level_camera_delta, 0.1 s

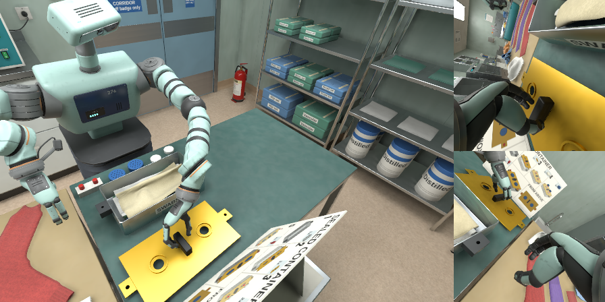R -392 539 366, -2 100 3, 66 3 -75, 34, tips 13 16 104, 18 63 105, 3 63 105. L -88 625 352, 27 91 -31, 73 1 68, 33, tips 13 -16 104, 18 -62 105, 3 -62 105. Base. Camera 1517, 4 65 76, 100 -6 0

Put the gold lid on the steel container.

R500500500500500500501i500500500m500500500 L504510496500500500490t500495499i500503500m500503500 B500500500
